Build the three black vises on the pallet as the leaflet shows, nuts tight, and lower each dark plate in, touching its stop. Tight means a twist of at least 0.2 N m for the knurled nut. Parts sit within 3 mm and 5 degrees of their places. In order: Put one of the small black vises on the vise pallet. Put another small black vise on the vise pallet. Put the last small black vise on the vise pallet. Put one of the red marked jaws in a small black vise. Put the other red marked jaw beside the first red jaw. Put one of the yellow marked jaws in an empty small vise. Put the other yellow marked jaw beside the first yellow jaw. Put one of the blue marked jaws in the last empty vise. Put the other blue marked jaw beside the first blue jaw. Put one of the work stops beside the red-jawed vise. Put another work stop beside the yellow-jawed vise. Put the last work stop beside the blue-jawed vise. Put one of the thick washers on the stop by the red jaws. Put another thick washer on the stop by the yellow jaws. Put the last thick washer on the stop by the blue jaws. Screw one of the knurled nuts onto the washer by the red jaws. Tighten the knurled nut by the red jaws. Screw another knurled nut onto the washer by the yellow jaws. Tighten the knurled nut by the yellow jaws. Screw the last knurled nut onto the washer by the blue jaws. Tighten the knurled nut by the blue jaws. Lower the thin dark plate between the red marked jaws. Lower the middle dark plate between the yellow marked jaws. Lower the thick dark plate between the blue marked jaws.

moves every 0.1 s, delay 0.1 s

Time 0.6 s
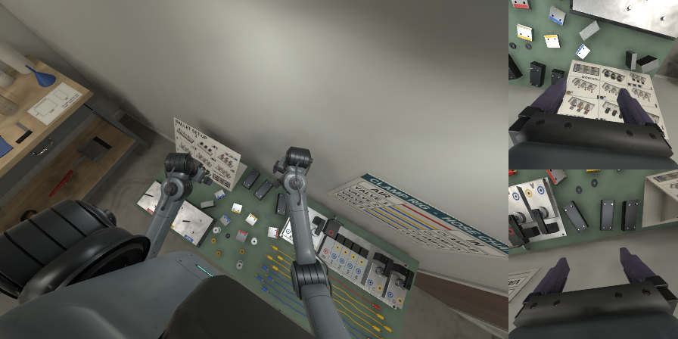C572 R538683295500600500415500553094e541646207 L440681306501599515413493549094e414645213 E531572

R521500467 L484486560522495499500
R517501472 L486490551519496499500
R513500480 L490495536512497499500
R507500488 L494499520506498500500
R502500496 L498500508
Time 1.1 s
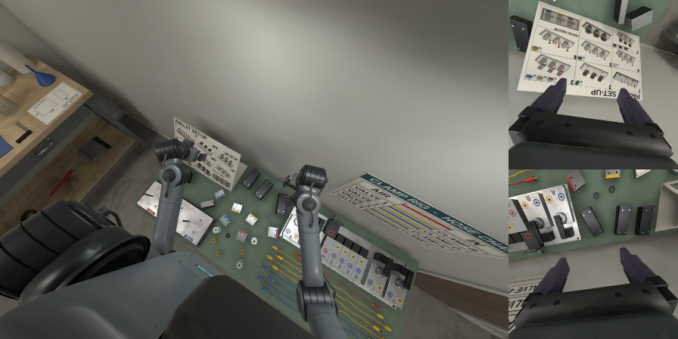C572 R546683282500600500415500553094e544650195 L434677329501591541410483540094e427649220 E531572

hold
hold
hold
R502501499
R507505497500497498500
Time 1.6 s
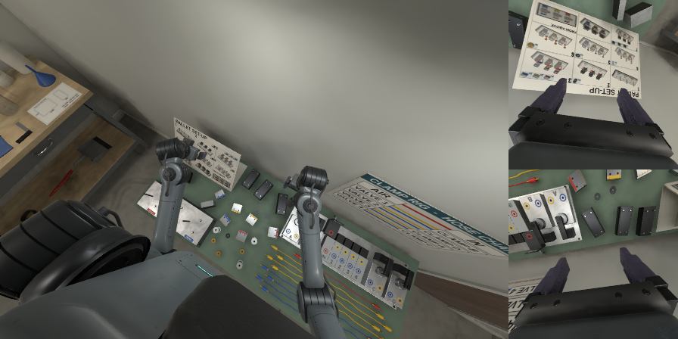C572 R547683282500600500415500553094e544650195 L434677330500591542410482540094e426649220 E531572

R516511494500494496500
R526517489500490494500
R536522484500485492500
R544527479500481490500
R551529474499477488500
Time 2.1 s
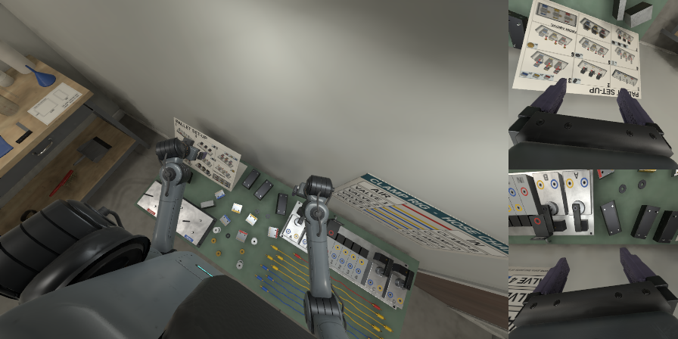C572 R563694275513599501406512531094e551651184 L434677330500591542410482540094e426649220 E531572

R555529468497472487500
R558528464495468486500
R559526460493465486500
R558522456492462488500
R555518454490459489500
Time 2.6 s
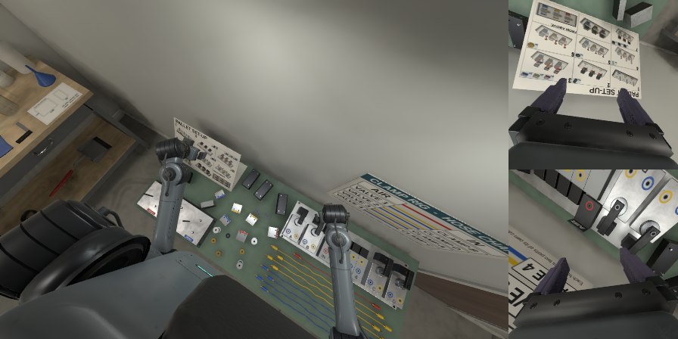C572 R595709254535593507412535467094e566645161 L434677330501591542410482540094e427649220 E531572

R549513453488458491500
R544508454487458493500
R537505454486458495500
R531502455485459496500e529465470
R526499458486462498500e525465475
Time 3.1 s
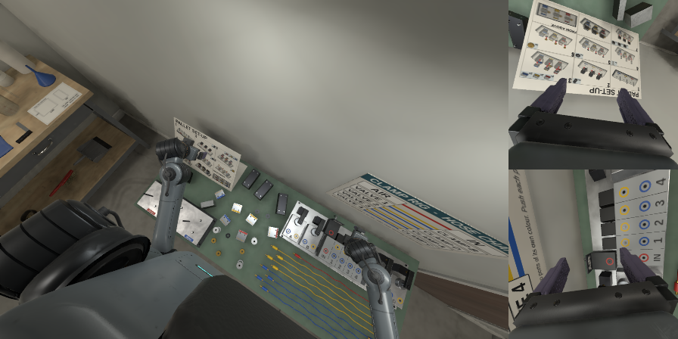C572 R617713227538591514471526408094e583628139 L434677330501591542410482540094e427649220 E531572

R519497461487466500500e522467480
R515495465487469501500e520469485
R511494470488473502500e517473490
R508494475491478502500e514477493
R505495480493483503500e510482495
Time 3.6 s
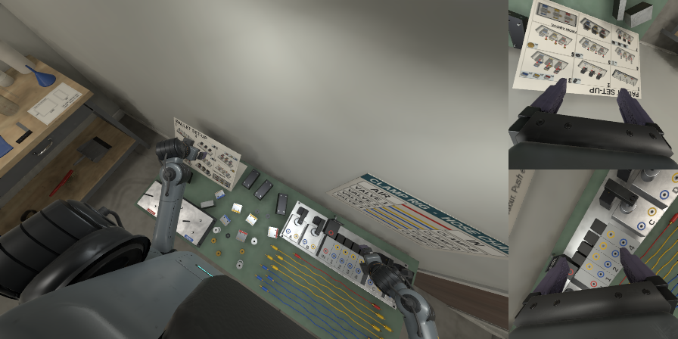C572 R625711209529595512527504404094e593612131 L434677330501591542410482540094e427649220 E531572

R503496486495489502500e507488498
R502498493497494501500
hold
hold
hold
B500503502
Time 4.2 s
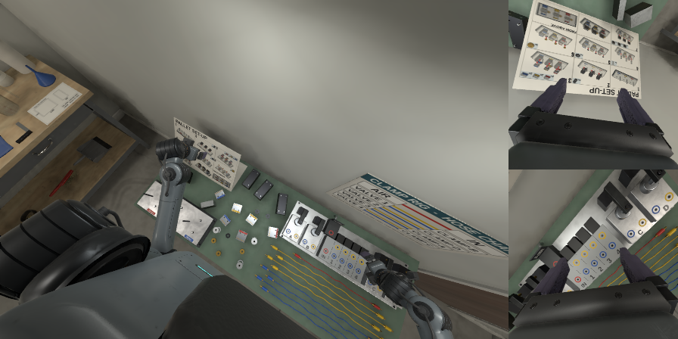C572 R626709205525596511538500407094e595608130 L434677330500591542410482540094e426649220 E531572

B500510507
B499520513
L498499501 B499530519
B498539525
B498546531
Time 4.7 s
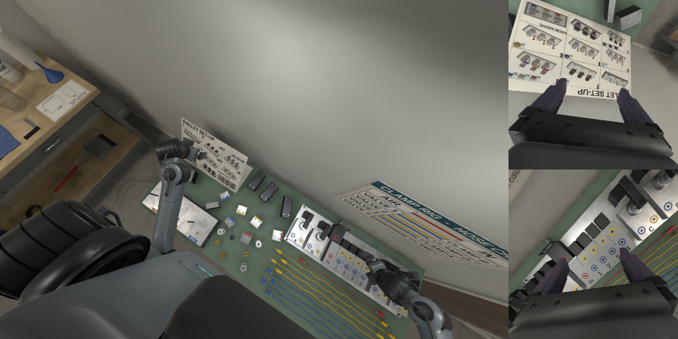C572 R621709213525596511541500409094e591608140 L425677330499591542409482536094e419649221 E531572

R499500500 B497553535
B497558538
B496562541
B496565543
B496566544
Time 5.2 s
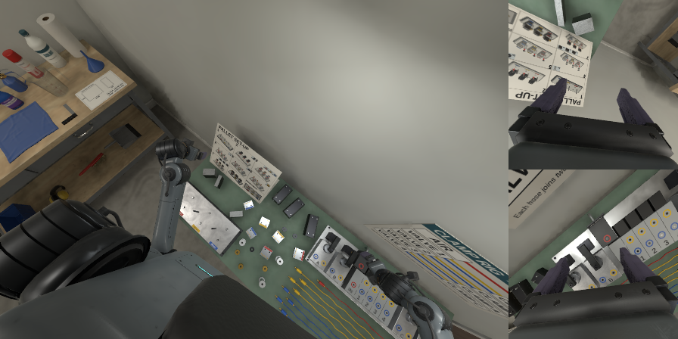C572 R615709218525596511541500409094e584608146 L418676335499591542409482536094e411649226 E531572

B496566544
B496564543
B496561540
B496556537
B497550533
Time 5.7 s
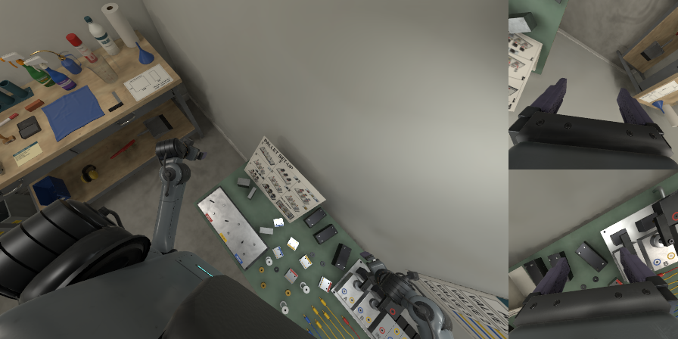C571 R619707212525596511541500409094e589605139 L421674328499591542408482536094e416646219 E531572

B498543529
B499535523
B499526517
B499516511
B500506505
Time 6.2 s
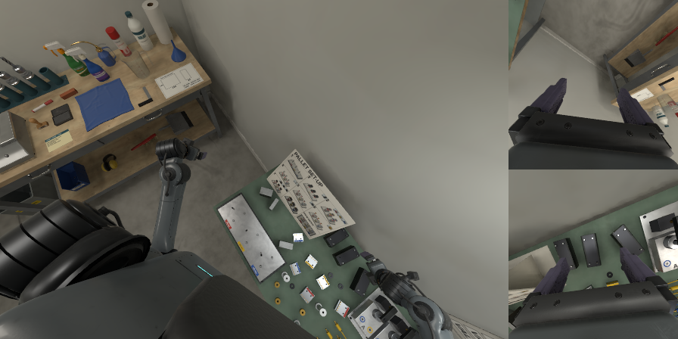C572 R622708210525596511538500407094e591606135 L429675333500591542410482539094e422648223 E531572

hold
hold
hold
hold
hold
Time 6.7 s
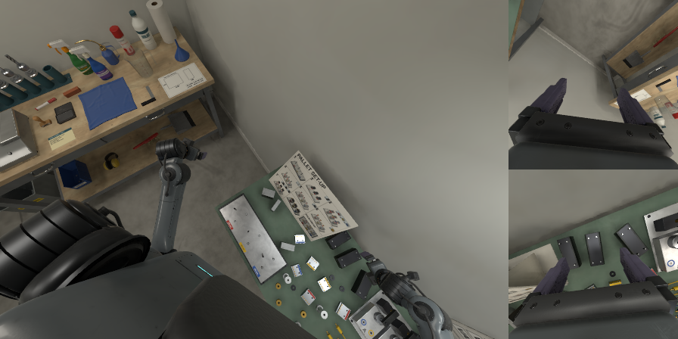C572 R627708210525596511538500408094e597606135 L434675332500591542410482539094e428647222 E531572

hold
R500505500e500505500 L500504500e500505500
R500512500e500512500 L500512500e500512500
R499517500e500517500 L500518500e500518500
R500517500e500517500 L500517500e499518500
R500512500e500513500 L500512500e499513500
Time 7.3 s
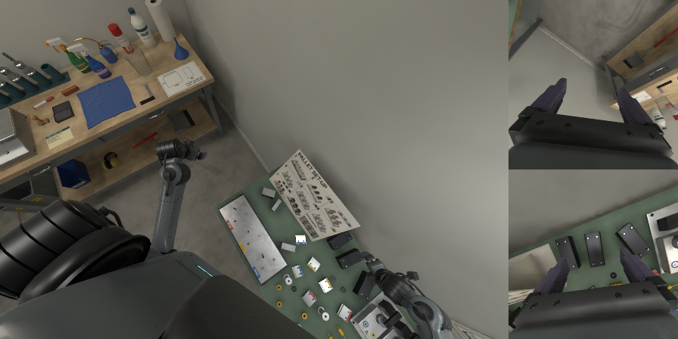C572 R625711207525596510537500407094e595610132 L433678332500591542410482540094e426651222 E531572

R500505500 Le500505500
hold
hold
hold
R500500500
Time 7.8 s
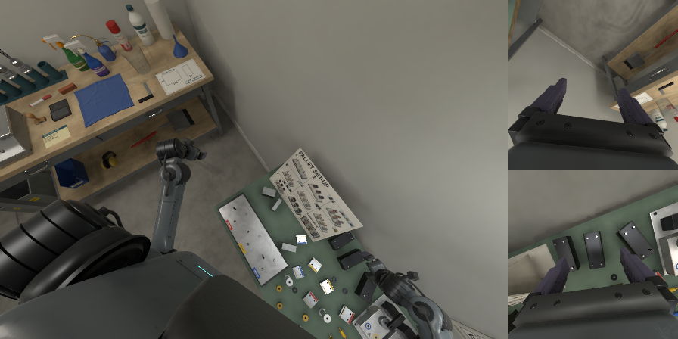C571 R630709210525596511539500408094e600607135 L436676332500591542409482538094e430648222 E531572

E497513
E484512
E462511
E434509
E407507
E381505
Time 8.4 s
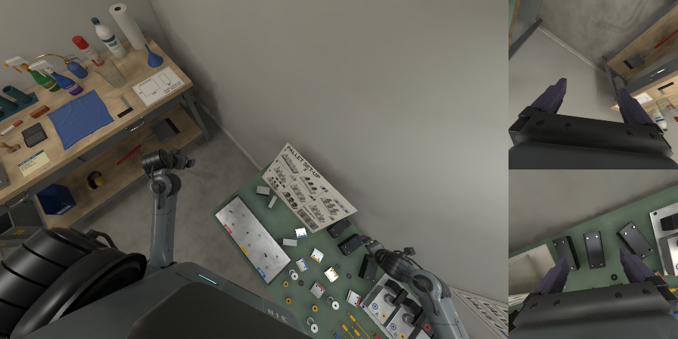C571 R626706226524596514550500414094e606605148 L418673322494591542405482526094e426646212 E517572

E360503
E345500
E336497
E333495
E336493
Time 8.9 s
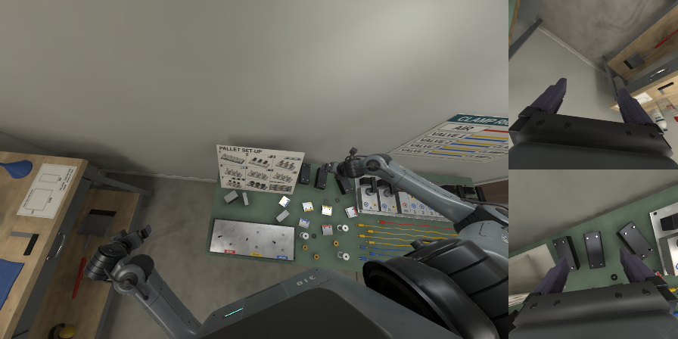C572 R602707317507596526596500472094e642606247 L386675242467591526413482454094e468647169 E469571

E346493
E362493
E383494
E409495
E438497
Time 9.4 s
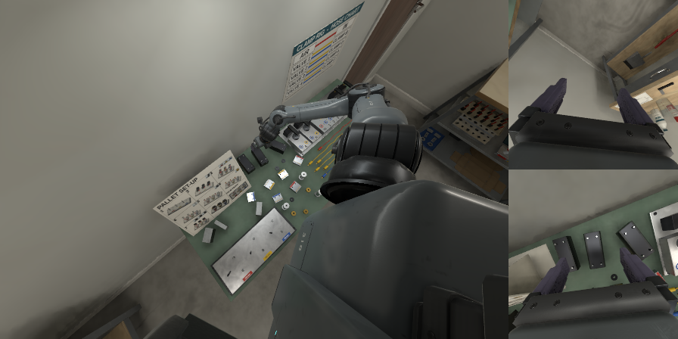C569 R509709366486596523586500551094e588607347 L417676157459591494475482405094e526648167 E427569

hold
hold
hold
hold
hold
hold
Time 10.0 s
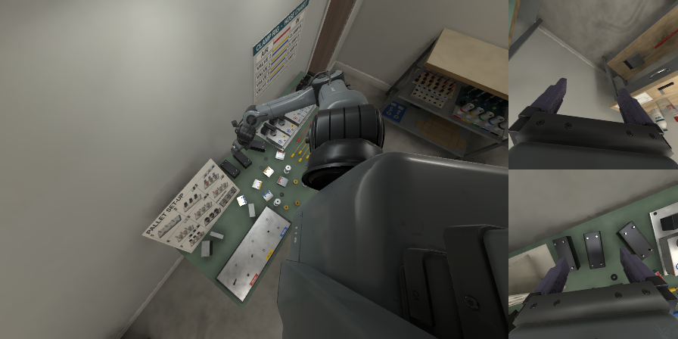C569 R480709362481596520572500570094e561607361 L438676137461591484497482402094e542648172 E420569

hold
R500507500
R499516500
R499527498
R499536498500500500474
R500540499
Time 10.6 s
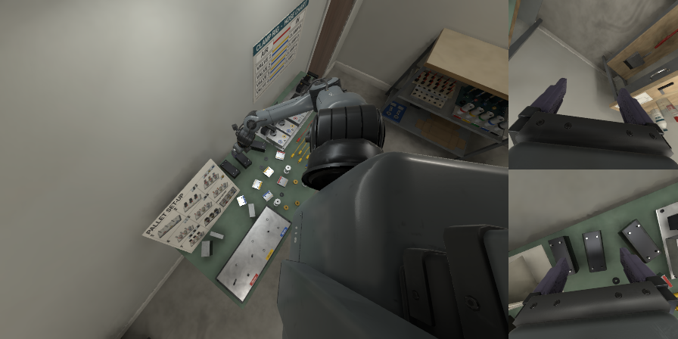C569 R480720361481596519572500570094e560614357 L438676137461591484497482402094e542648172 E420569

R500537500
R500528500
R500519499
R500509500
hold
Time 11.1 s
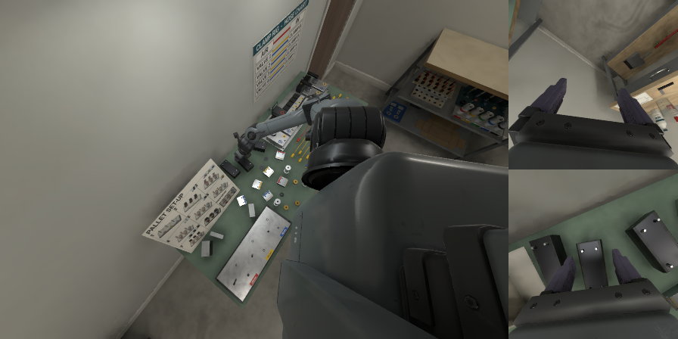C569 R480734361481596519572500570068e556622352 L438676137461591484497482402094e542648172 E420569

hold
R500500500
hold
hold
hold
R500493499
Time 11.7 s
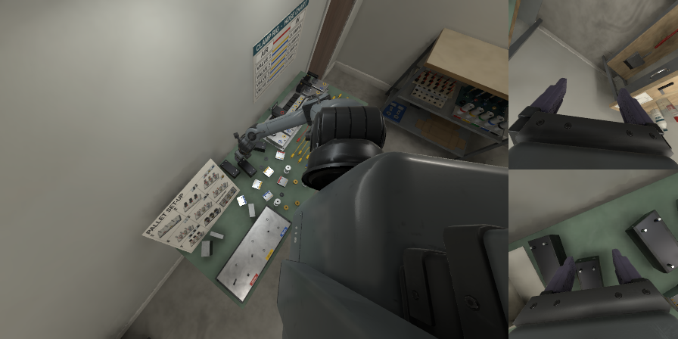C569 R480734361481596519572500570068e557622352 L438676137461591484497482402094e542648172 E420569

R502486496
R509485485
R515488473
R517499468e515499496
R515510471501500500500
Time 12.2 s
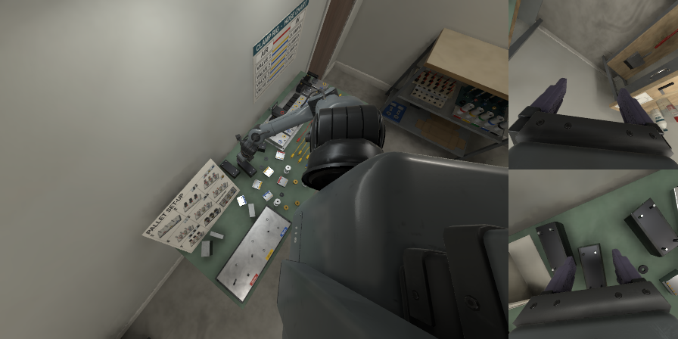C569 R485728351481596520572500570068e563618354 L438676137461591485497482402094e542648172 E420569

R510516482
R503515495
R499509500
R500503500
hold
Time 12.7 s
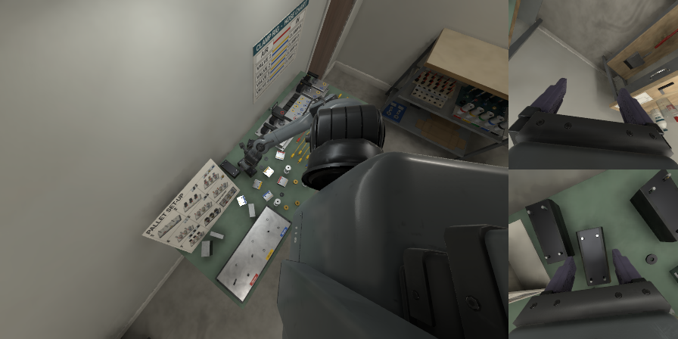C569 R488734347481596520572499570068e563621351 L438676137461591484497482402094e542648172 E420569

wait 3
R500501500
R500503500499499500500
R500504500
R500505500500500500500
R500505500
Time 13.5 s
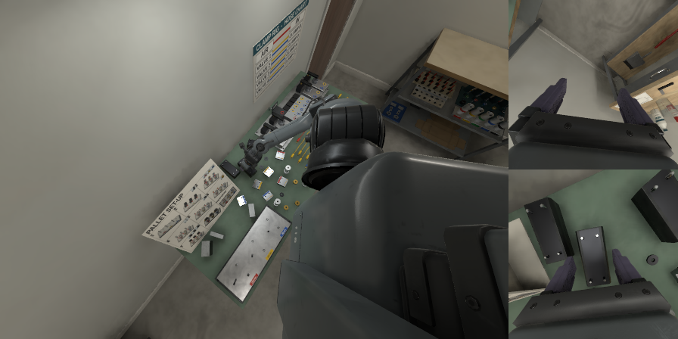C569 R488735347481596519571500570068e563622350 L438676137461591484497482402094e542648172 E420569

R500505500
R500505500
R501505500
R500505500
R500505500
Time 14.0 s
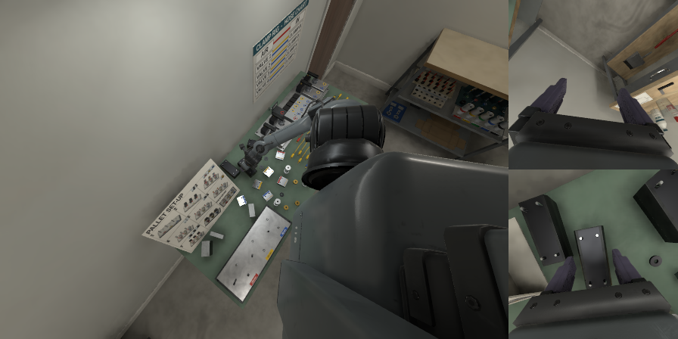C569 R488738347481596520571500570068e562623349 L438676137461591484497482402094e542648172 E420569

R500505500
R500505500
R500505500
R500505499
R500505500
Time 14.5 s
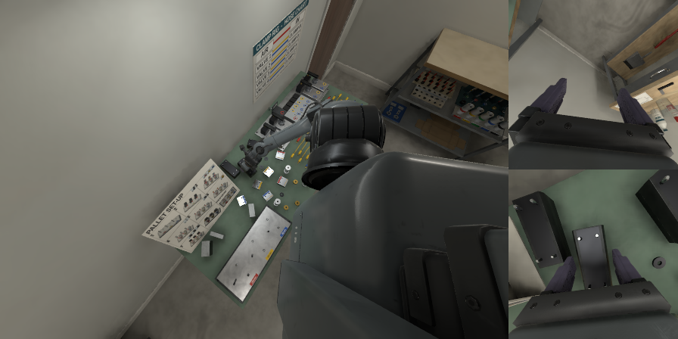C569 R488741347481596520571500570068e561625348 L438676137461591484497482402094e542648172 E420569

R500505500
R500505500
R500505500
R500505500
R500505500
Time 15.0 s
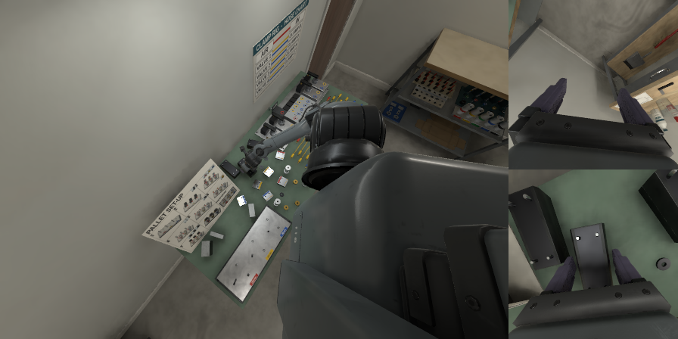C569 R488744347481596520571500570068e560627347 L438676137461591484497482402094e542648172 E420569

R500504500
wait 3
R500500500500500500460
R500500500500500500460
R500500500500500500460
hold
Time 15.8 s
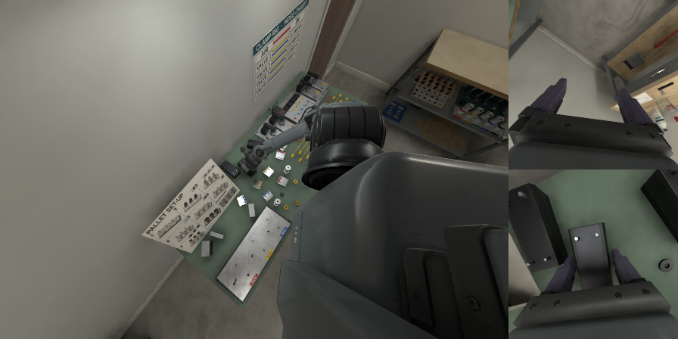C569 R488745347481596520571500570068e560627346 L438676137461591484497482402094e542648172 E420569

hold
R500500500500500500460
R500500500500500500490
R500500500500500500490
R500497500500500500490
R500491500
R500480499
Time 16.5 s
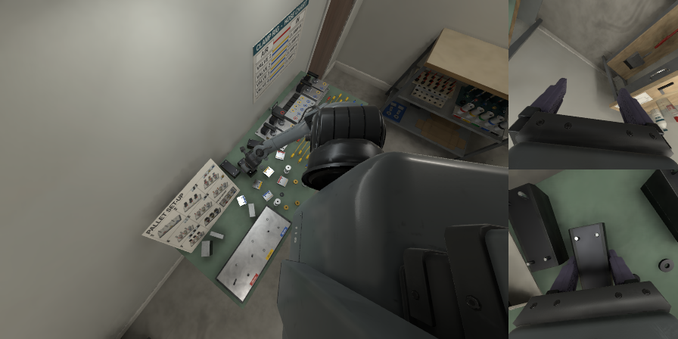C569 R489745346481596519571500570056e560627347 L438676137461591484497482402094e542648172 E420569

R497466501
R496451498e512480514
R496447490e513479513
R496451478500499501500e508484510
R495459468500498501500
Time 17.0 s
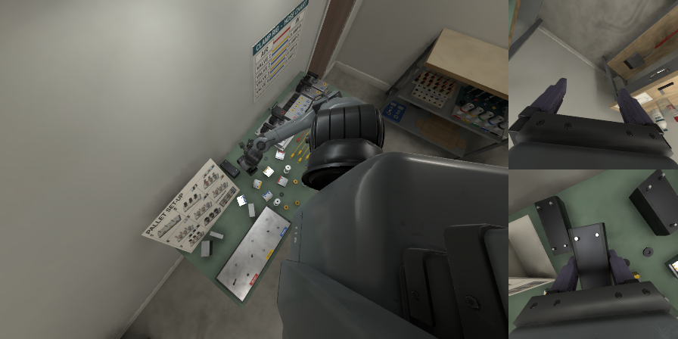C569 R489724340482596519571499570056e566618353 L438676137461591485497482402094e542648172 E420569

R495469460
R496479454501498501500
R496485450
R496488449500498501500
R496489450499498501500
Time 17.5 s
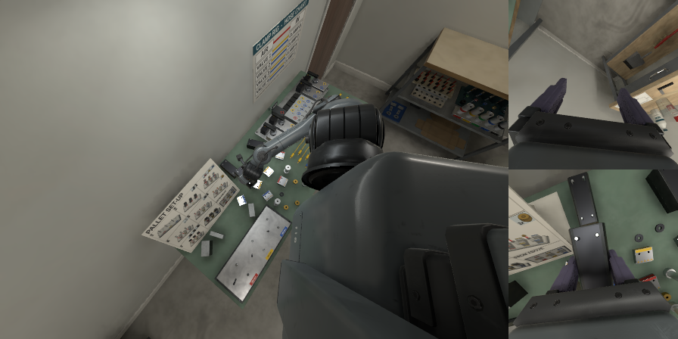C569 R487715315480596520569499573056e565623348 L438676137461591484497482402094e542648171 E420569

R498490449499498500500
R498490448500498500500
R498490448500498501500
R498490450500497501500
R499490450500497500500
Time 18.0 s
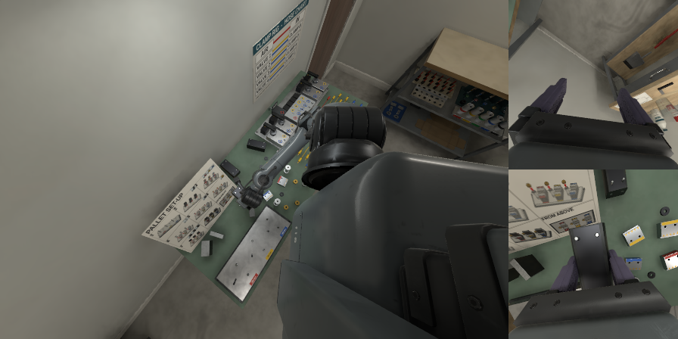C569 R487712287479596519566499575056e551631344 L438676137461591484497482402094e542648171 E420569

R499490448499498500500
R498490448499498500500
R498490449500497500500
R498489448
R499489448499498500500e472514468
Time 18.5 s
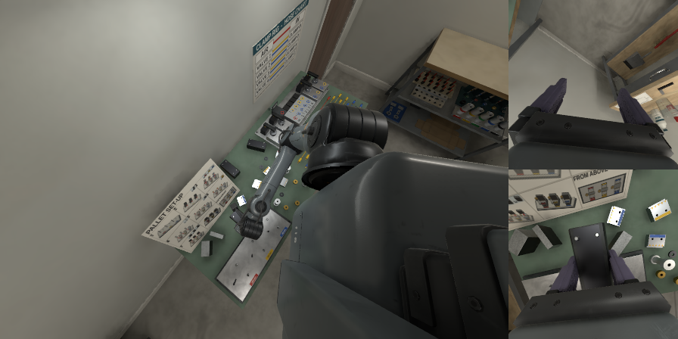C569 R486709259479596518563499578056e535642329 L438676137461591484497482402094e542648171 E420569

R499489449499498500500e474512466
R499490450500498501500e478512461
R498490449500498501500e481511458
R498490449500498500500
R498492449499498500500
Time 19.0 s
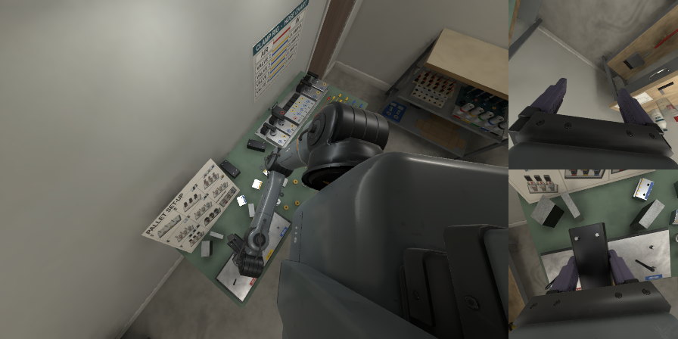C569 R485707230478596517560499580056e524648308 L438676137461591484497482402094e542648171 E420569

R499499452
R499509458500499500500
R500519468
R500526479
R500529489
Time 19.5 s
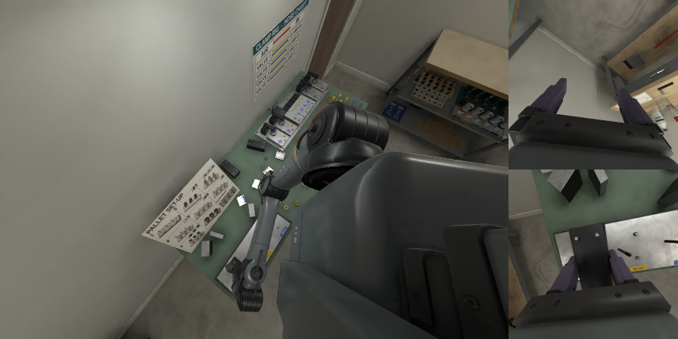C569 R485717210478596516559499581056e518648288 L438676137461591484497482402094e542648171 E420569

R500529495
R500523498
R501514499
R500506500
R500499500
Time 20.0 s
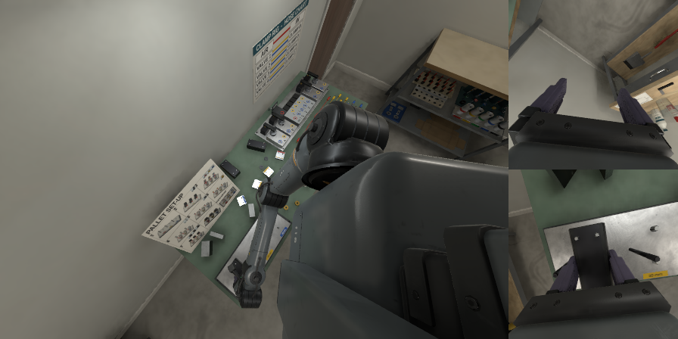C569 R485730209478596516559499581056e517648283 L438676137461591484497482402094e542648172 E420569

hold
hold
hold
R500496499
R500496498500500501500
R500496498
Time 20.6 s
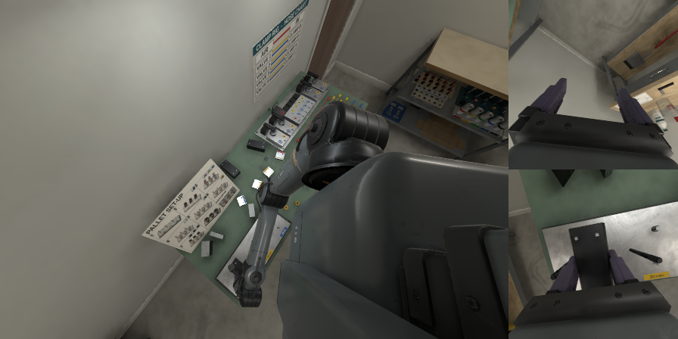C569 R485731209478596516559500581056e517648283 L438676137461591484497482402094e542648172 E420569

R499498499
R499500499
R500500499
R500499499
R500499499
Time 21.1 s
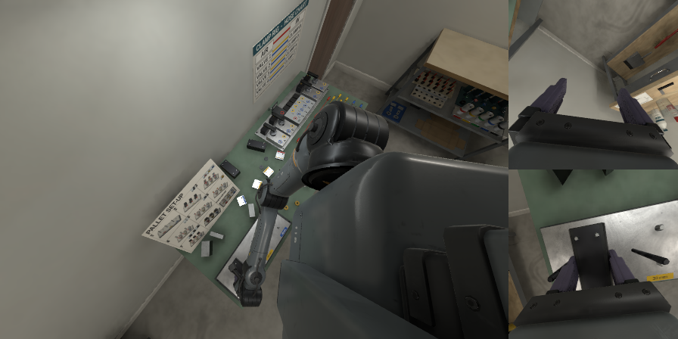C569 R485733209478596516559500581056e517648282 L438676137461591484497482402094e542648172 E420569

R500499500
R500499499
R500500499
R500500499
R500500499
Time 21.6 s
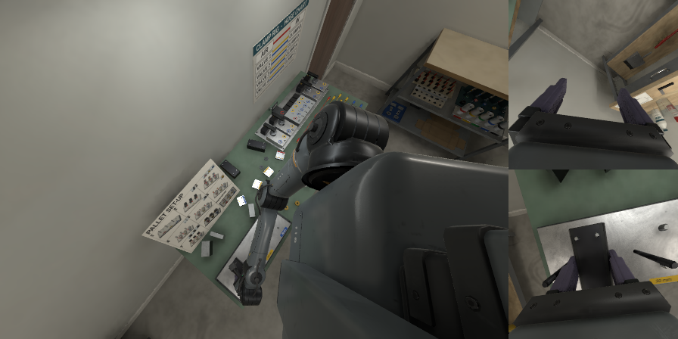C569 R485736209478596516559500581056e516648281 L438676137461591484497482402094e542648172 E420569

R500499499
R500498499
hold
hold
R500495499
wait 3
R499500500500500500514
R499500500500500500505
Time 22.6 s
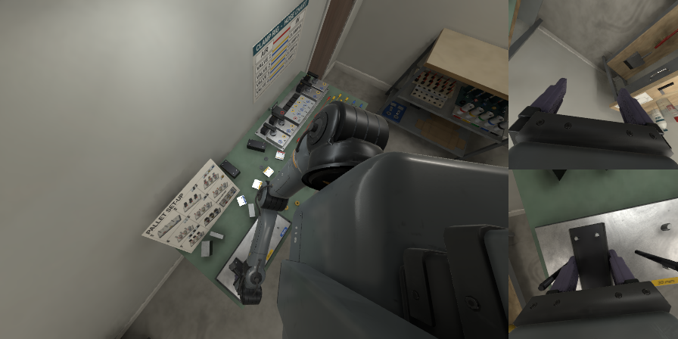C569 R485737209478596516559500581056e516647280 L438676137461591485497482402094e542648172 E420569

hold
hold
hold
hold
R501498501
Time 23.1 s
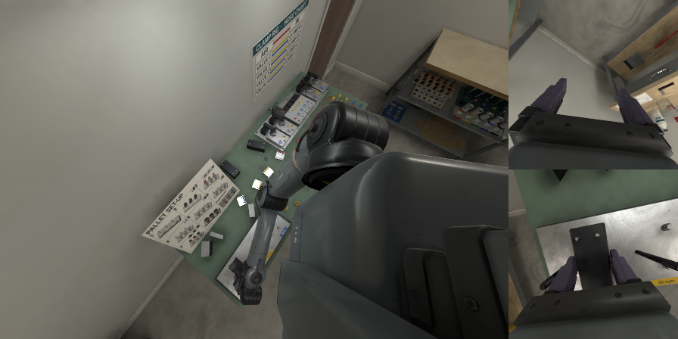C569 R484736208477596516559500581061e516648280 L438676137461591484497482402094e542648172 E420569

R502489501
R501476501
R500460501
R504452507
R514454519
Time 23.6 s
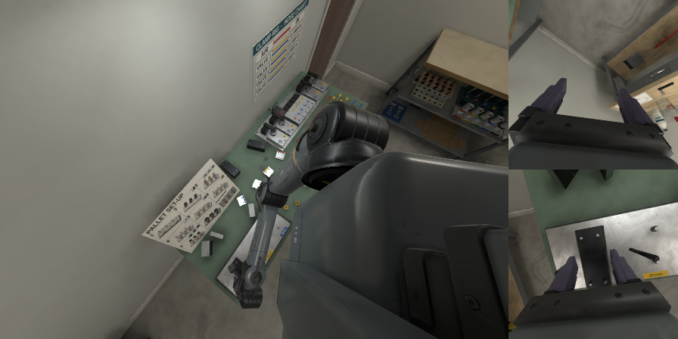C569 R485723209477596516559501581061e517648287 L438676137461591485497482402094e542648172 E420569

R524465533501501500507
R532482544
R535495550
R535502553500501499500
R534504554500502499500
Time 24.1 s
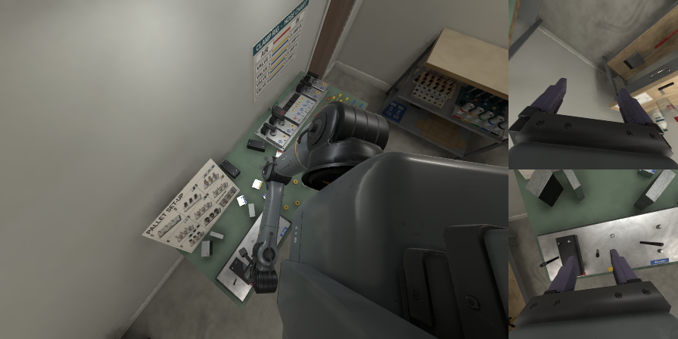C569 R500710230477596516559501581065e524646314 L438676137461591485497482402094e542648172 E420569

R531504555501502500500
R527504556
R521505558500501500500
R516505560500502499500
R510504561
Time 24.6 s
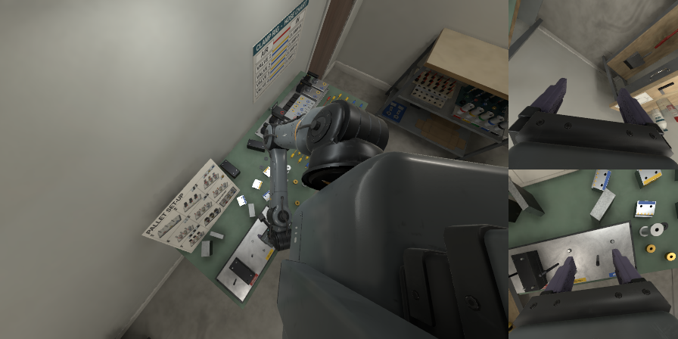C569 R514713262478596517562501579068e520631341 L438676137461591485497482402094e542648172 E420569

R504505561500501500500
R494505561500502500500e483455534
R486505560
R482505558501501499500
R473504555e526467528
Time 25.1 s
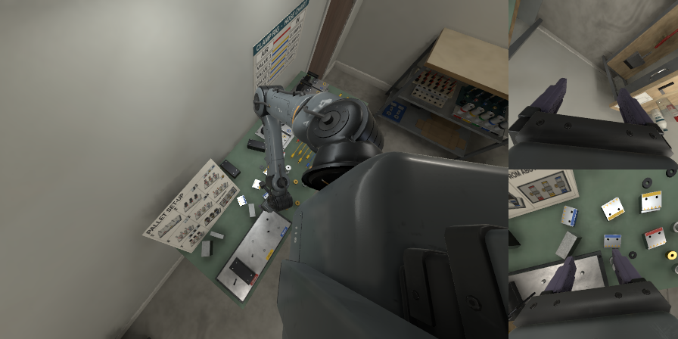C569 R513715292479596517564500577068e513611357 L438676137461591485497482402094e542648172 E420569

R468504552
R463504549
R456504544
R454504542
R452503540500501500500
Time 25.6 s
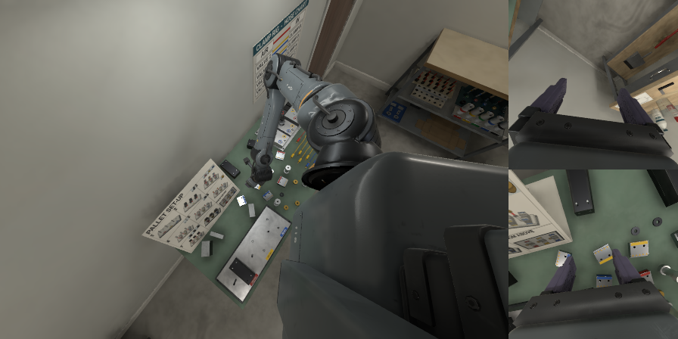C569 R491718322479596518564500577068e521596368 L438676137461591485497482402094e542648172 E420569

R451504537e486493499
R452507533e481498495
R456514530e480505492
R466525524e479514488
R476531516
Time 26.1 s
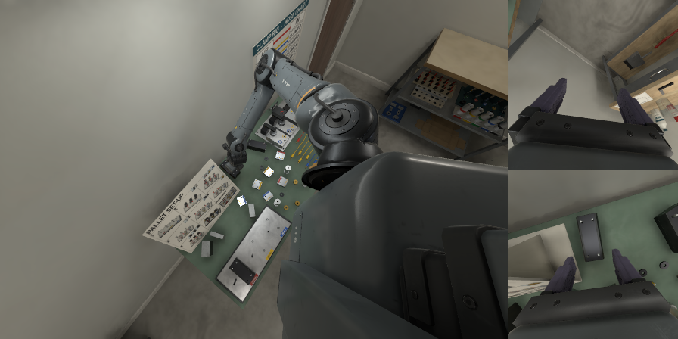C569 R468722340479596518565500576068e514595366 L438676137461591484497482402094e542648172 E420569

R489528507
R498520501
R501509500
hold
hold
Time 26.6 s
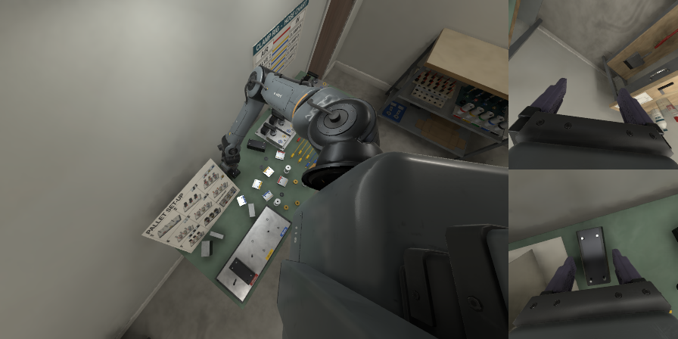C569 R461734344479596518565500576068e508603360 L438676137461591484497482402094e542648171 E420569

hold
R500501500
R501503500
R501504500
R501505500
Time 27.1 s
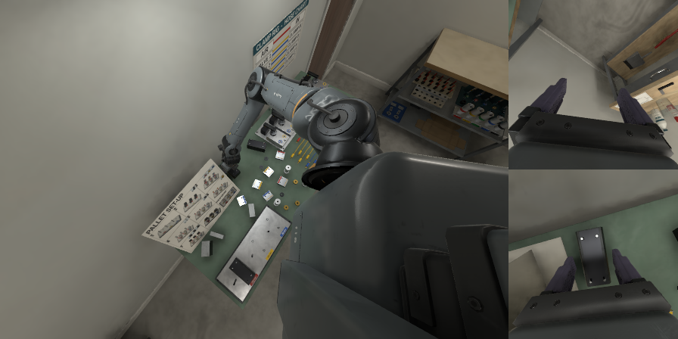C569 R462735344479596518565500576068e508603359 L438676137461591484497482402094e542648171 E420569

R500505500
R500505500
R500505500
R500505499
R500505500
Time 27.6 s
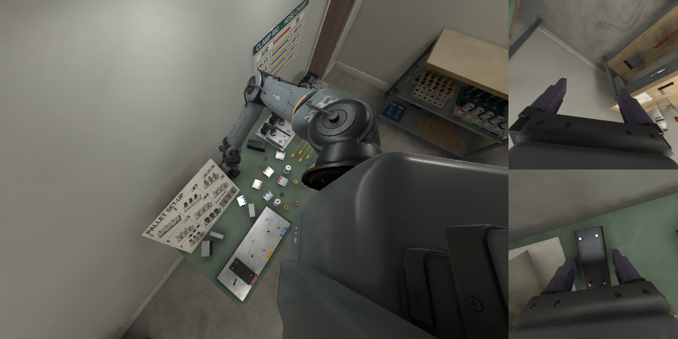C569 R462738344479596518565500576068e507605358 L438676137461591484497482402094e542648171 E420569

R500505500
R500505500
R500505500
R500505500
R500506500
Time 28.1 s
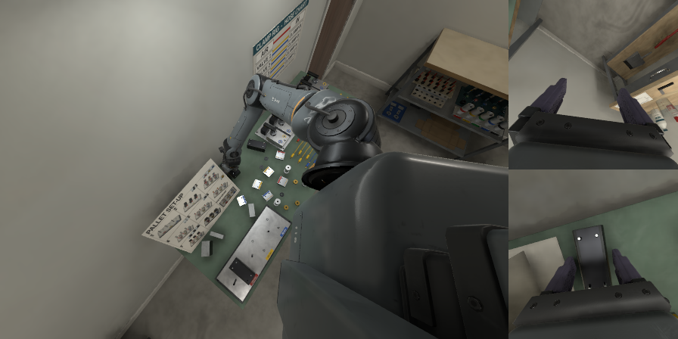C569 R462740344479596518565500576068e506607356 L438676137461591484497482402094e542648171 E420569

R500506500
R500505500
R500504500
R500505500
R500505500
